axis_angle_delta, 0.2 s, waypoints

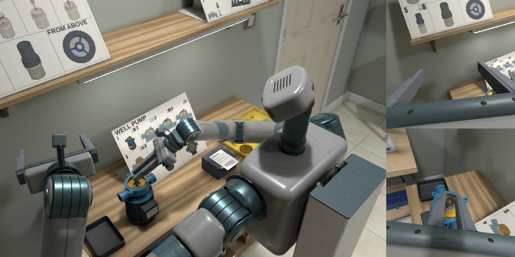R 531 201 1025, 37 68 -63, 88 -47 0, 22. L 411 480 1396, 92 -26 -28, -28 -96 -3, 128. Base. Camera -288 668 1939, 58 -54 -61, -68 -73 -1

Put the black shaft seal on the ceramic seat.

right position: -0.2 0.0 -0.5; gripper: 1.8
left position: 0.0 0.0 0.0; rotation: 0.67 -0.74 0.02 0.1
base: 0.0 0.0 0.0
